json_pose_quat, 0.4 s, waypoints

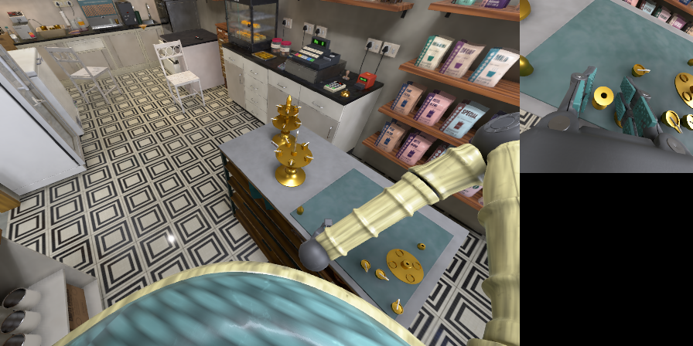R 542 -97 926, 74 -27 -61, -34 -94 0, 43. Base. Camera 123 30 1643, 62 26 -74, 39 -92 0
{"arm": {"position": [0.542, -0.097, 0.926], "rotation": [0.077, 0.885, -0.152, 0.433], "gripper": 0.043}, "base": [0.000, 0.000, 0.000]}

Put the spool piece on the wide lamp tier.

{"arm": {"position": [0.542, -0.097, 0.930], "gripper": 0.025}}
